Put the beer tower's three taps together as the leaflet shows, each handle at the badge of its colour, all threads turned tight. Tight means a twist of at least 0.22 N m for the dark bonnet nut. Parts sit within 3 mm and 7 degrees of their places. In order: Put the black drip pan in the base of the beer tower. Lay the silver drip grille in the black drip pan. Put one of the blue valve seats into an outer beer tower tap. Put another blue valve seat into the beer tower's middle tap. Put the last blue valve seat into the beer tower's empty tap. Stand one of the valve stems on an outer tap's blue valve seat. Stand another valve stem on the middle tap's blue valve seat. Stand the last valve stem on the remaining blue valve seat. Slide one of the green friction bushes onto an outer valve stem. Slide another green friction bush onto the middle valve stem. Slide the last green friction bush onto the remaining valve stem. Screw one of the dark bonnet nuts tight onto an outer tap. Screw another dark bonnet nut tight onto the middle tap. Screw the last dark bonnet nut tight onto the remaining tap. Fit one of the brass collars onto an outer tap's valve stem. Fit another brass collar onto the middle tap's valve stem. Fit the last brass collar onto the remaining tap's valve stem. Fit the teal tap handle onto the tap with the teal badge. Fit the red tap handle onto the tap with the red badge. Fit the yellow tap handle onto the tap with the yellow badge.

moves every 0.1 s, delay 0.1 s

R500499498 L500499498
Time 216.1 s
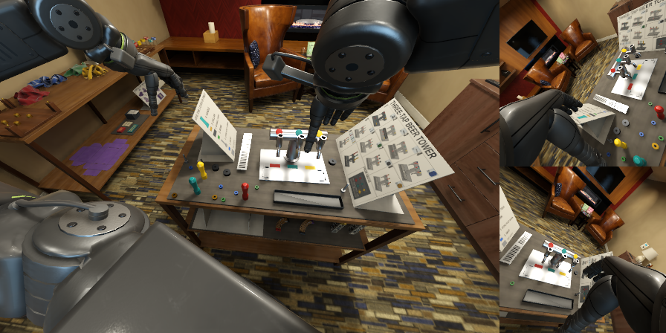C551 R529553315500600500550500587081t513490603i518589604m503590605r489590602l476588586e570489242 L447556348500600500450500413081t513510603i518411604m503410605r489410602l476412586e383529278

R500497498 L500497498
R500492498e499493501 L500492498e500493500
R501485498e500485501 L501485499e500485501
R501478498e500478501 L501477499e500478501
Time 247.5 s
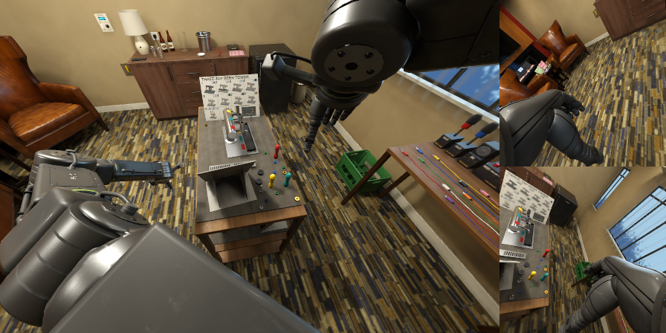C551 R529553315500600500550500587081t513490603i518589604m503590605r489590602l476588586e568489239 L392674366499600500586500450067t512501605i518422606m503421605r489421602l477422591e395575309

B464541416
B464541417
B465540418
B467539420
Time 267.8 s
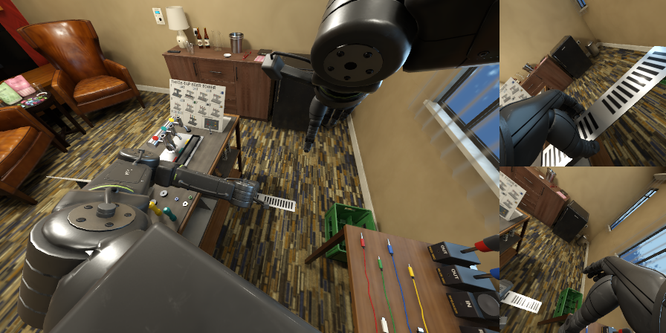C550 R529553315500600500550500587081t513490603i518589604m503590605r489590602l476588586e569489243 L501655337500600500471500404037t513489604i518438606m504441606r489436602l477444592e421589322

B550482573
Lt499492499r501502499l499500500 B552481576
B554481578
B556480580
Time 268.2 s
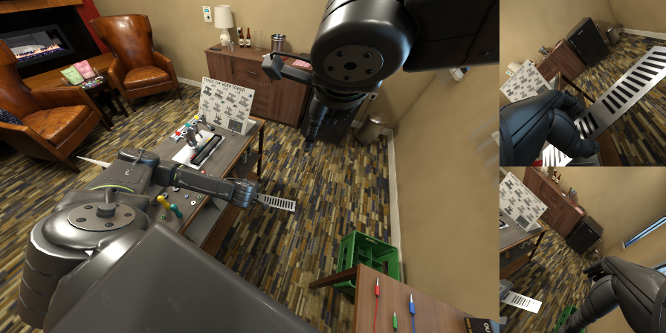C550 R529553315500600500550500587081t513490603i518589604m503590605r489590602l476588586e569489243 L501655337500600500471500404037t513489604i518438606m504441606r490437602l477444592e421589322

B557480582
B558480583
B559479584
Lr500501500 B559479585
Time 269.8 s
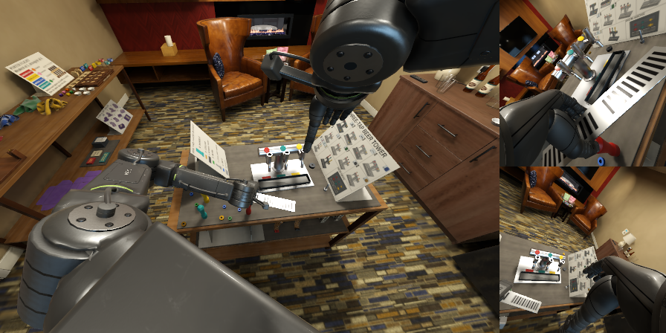C551 R528553315500600500550500587081t513490603i518589604m503590605r489590602l476588586e569488242 L501655337500600500471500404037t513489604i518438606m504441606r490436602l477444592e421589321

B541485559
B538486555
B534487550
B531488545
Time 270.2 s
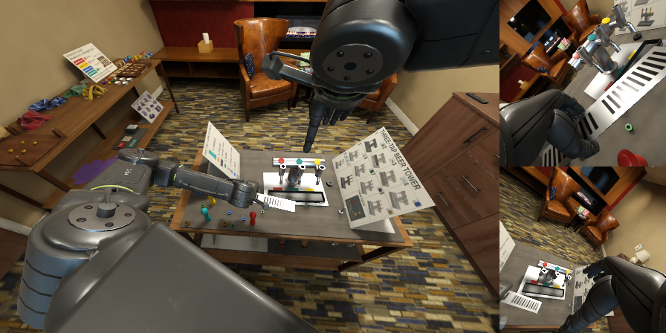C551 R528553315500600500550501587081t513490603i518589604m503590605r489590602l476588586e569488242 L500655337500600500471500404037t513489604i518438606m504441606r490436602l477444592e421589321

Lt501492500 B527489540
B524490535
B520492529
B516493524
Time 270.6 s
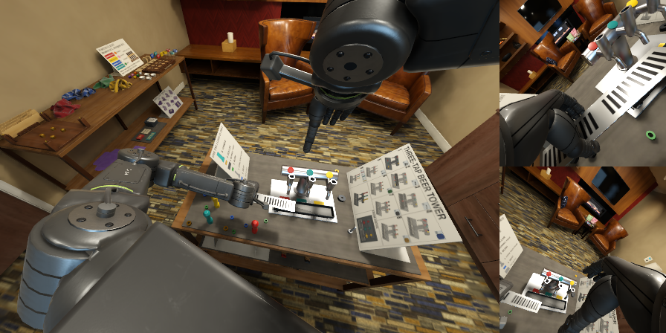C551 R528553315500600500550500587081t513490603i518589604m503590605r489590602l476588586e569488242 L500655337500600500471500404037t513489605i518438606m504441606r490436602l477444591e421589321

B512495518
B508497512
B504498506
hold
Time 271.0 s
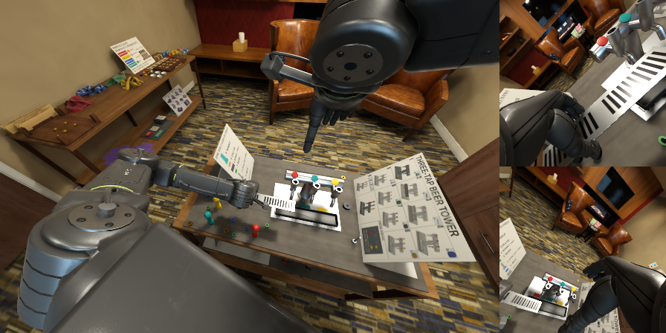C551 R528553315500600499550501587081t513490603i518589604m503590605r489590602l476588586e569488241 L500655337500600500471500404037t513489605i518438606m504441606r490436602l477444591e421589320

hold
hold
hold
hold
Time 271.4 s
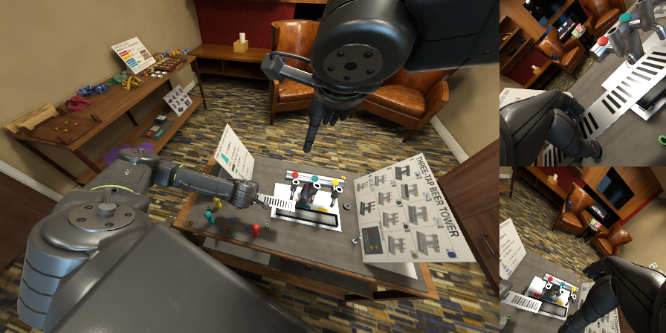C551 R529553315500600500550500587081t513490603i518589604m503590605r489590602l476588586e570489242 L501655337500600500471500404037t513489605i518438606m504441606r490436602l477444591e421589321

L510499494
L521500488
L537506484500499500500
L548515483500498500500t499492499m499503499r500501500l501500500e552519507
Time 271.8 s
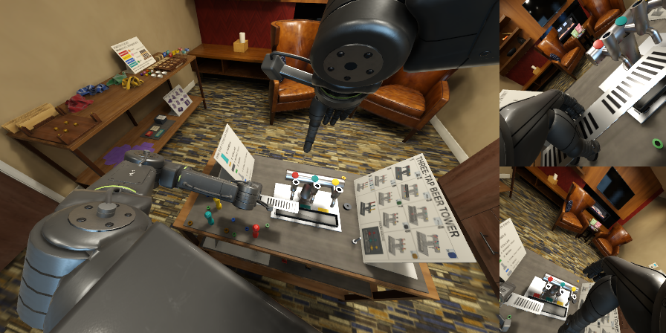C551 R529553315500600500550500587081t513490603i518589604m503590605r489590602l476588586e570488242 L507656334500600500471500404037t513489605i518438606m504441606r490436602l477444591e428593322

L555522481500497500500e567509513
L556527480e574501513
L554527476500498500500e576499507
L552526472500498500500e574501498
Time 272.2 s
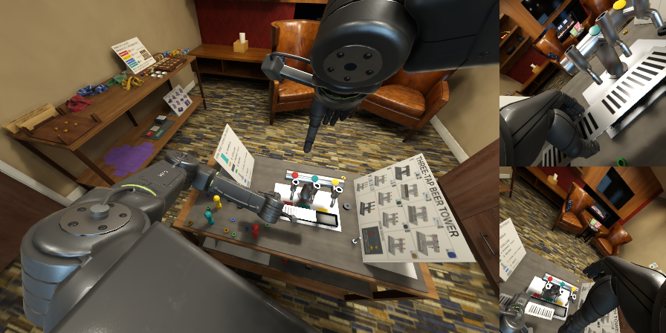C551 R529553315500600500550500587081t513490603i518589604m503590605r489590602l476588586e569488242 L527666327500600500474499403037t513489605i518438606m503441605r490436602l478444591e452595325

L551524467501497499500e571504489
L549522465e565508480
L542518469500498499500e552511476
L532514477l499499500e536510478
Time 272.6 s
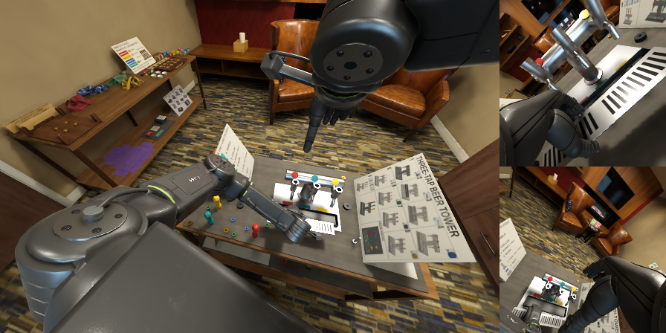C551 R528553315500600500550500587081t513490603i518589604m503590605r489590602l476588586e569488242 L544675316500600500477500403037t513489605i518438606m503441605r490436602l478444591e476598319

L520510494
L510506508
L504502512
hold
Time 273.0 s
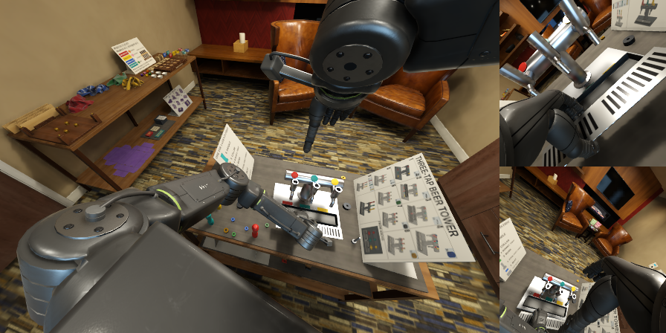C551 R528553315500600500550500587081t513490603i518589604m503590605r489590602l476588586e569488242 L550678316500600500478500402037t512489604i518438606m503441605r490436602l477444591e481599316

hold
L499499499
hold
hold
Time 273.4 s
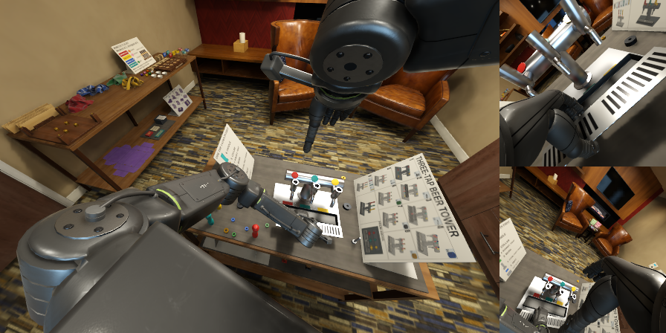C551 R528553315500600500550500587081t513490603i518589604m503590605r489590602l476588586e569488242 L550678317500600500478500403037t512489604i518438606m503441605r490436602l477444591e481599316

hold
hold
L499500500
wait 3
L503498512
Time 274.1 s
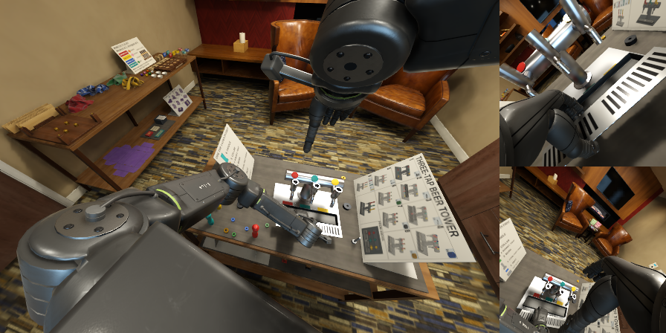C551 R528553315500600500550500587081t513490603i518589604m503590605r489590602l476588586e569488242 L550678317500600500478500403037t512489604i518438606m503441605r490436602l477444591e481599316

L507497524
L509496531501500501500
L508496529t501492499m501502499l499500500
L506496525502501501500e508493502
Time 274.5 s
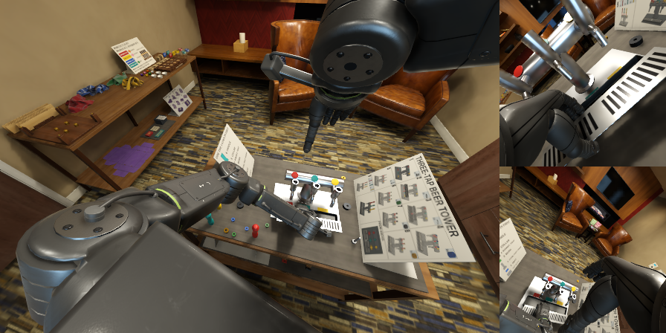C551 R528553315500600500550500587081t513490603i518589604m503590605r489590602l476588586e569488242 L552678325499600500478500403037t512489604i518438606m503441605r490436602l477444591e482598317

L504498520502501501500e508494501
L503499515502501502500
L503499511502501502500
L502499507503501502500
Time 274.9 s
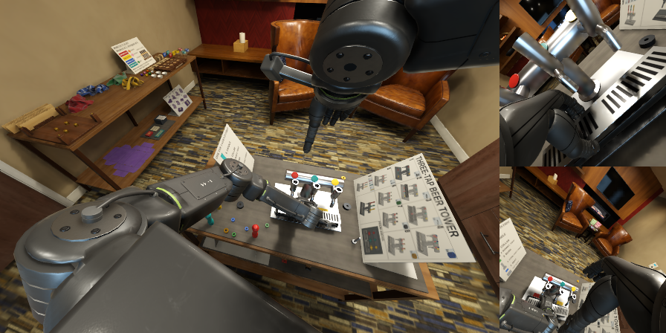C551 R528553315500600500550500587081t513490603i518589604m503590605r489590602l476588586e569488242 L554678332497600502476501403037t513489604i518438606m504440605r490436602l477444591e484596317

L501500503504501503500
L499501500505501503500
L498501499506500503500
L498503498506500502500
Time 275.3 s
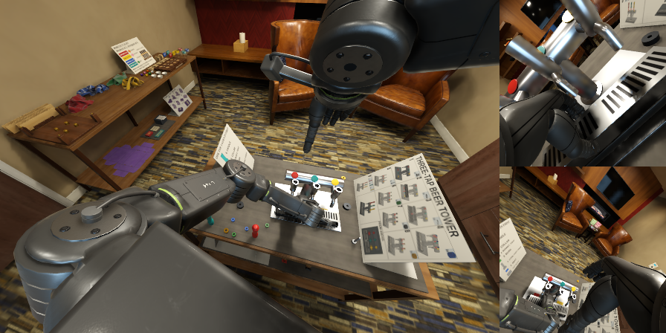C551 R528553315500600500550500587081t513490603i518589604m503590605r489590602l476588586e569488242 L554678334493600507475505403037t513489604i518438606m504440605r490436602l477444591e486597315

L497505498506500502500
L498506499
L499506499
L499504499
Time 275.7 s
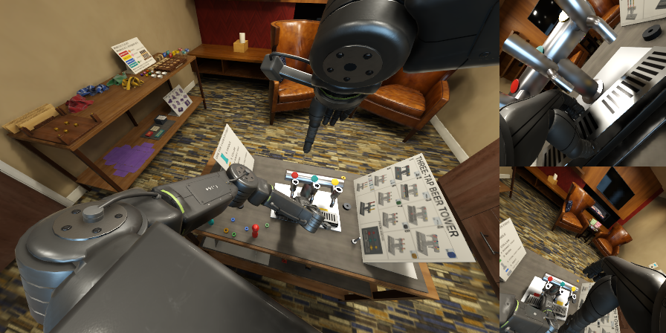C551 R528553315500600500550500587081t513490603i518589604m503590605r489590602l476588586e569488242 L554680334491599513475511404037t513489604i518438606m504440605r490436602l477444591e488598313

L499503499
L499501498
L499500497
L500500498497499500500
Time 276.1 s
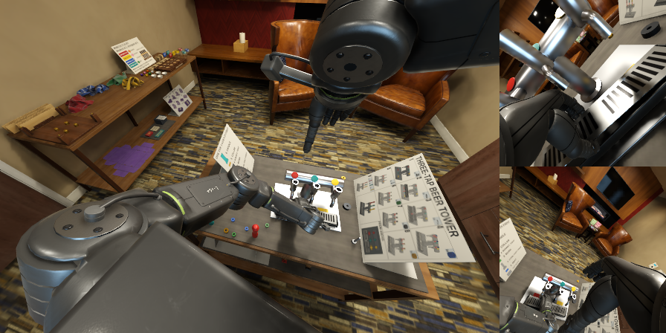C551 R528553315500600500550500587081t513490603i518589604m503590605r489590602l476588586e569488242 L554682334491599513475511404037t513489604i518438606m504440605r490436602l477444591e488599312

L501500500494499501500
L501500502492500501500
L501500502493500501500
L500500501495500501500
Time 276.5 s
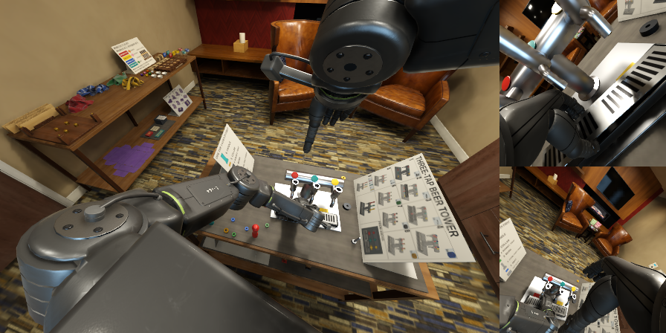C551 R528553315500600500550500587081t513490603i518589604m503590605r489590602l476588586e569488242 L554682334490599506475503403037t513489604i518438606m504440605r490436602l477444591e488598312

hold
hold
hold
Lt500496500i500502500m500501500
Lt500499500i501500500m500501500r500501500
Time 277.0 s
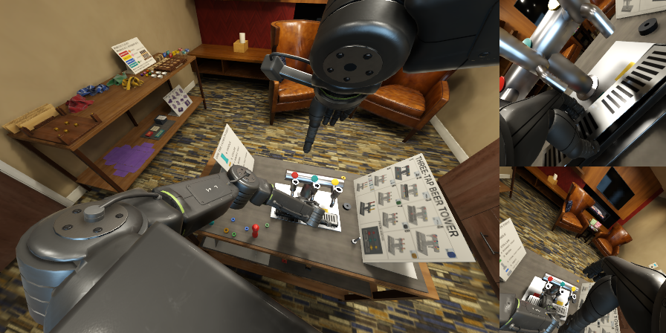C551 R528553315500600500550500587081t513490603i518589604m503590605r489590602l476588586e569489242 L554682334489599503475500403037t513489604i518439605m504441605r490436602l477444591e488598312

Lt500501500i500499500m500499500r500499500l500499500
Lt500501500i500498500m500498500r500498500l500498500
Lt500502500i500497500m500497500r500497500l500497500
Lt500502500i500496500m500497500r500496500l500496500
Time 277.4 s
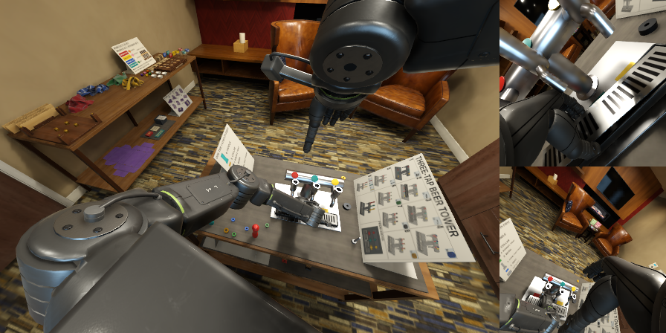C551 R528553315500600500550500587081t513490603i518589604m503590605r489590602l476588586e569489242 L554682334489599503475500403041t513492604i518438605m504439605r490435602l477443591e488598312

Lt500507500i500487500m500489500r500492500l500487500
Lt500513500i500480500m500484500r500487500l499480499
Li500481499m500484500r500488500l500482498
Lt500504500i500492500r500492500
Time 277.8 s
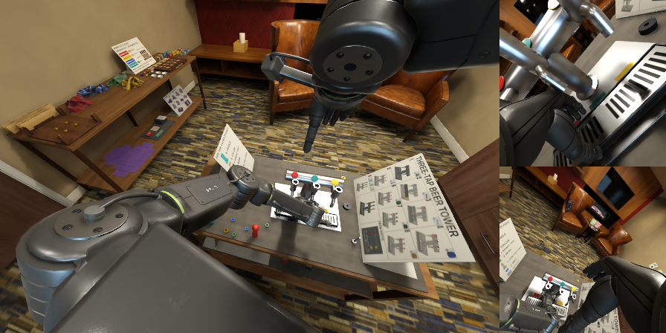C551 R528553315500600500550500587081t513490603i518589604m503590605r489590602l476588586e569488242 L554682334489599503475500403066t513502605i518421606m503425606r490424602l476425591e488598312

L499499499i500501500
Lt500498500i500503500l500498499
hold
hold
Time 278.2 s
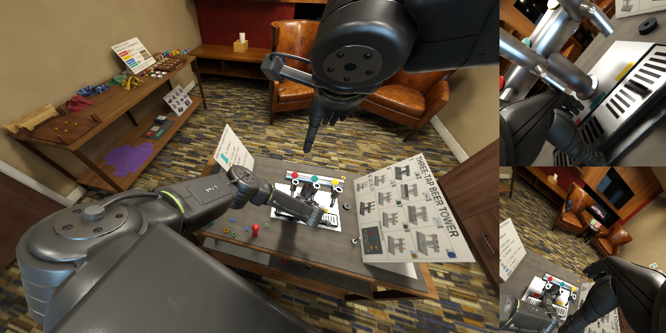C551 R528553315500600500550500587081t513490603i518589604m503590605r489590602l476588586e569488242 L554682334489599503475500403071t513503605i518419605m503419606r490419602l477418589e488598312

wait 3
L499498499l500501500
L499494499
L499486499l500501501
L498481494e496490511
